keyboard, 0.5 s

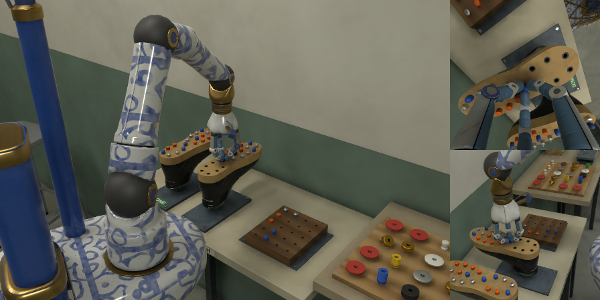R -22 686 1253, 0 100 -1, -98 0 21, 8, tips 0 -11 146, 10 6 147, -11 6 146. Base. Camera 862, -1 47 88, 100 2 0

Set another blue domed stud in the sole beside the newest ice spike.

> f2 z5 thumb 0 -10 4 index 14 7 6 middle -14 7 6
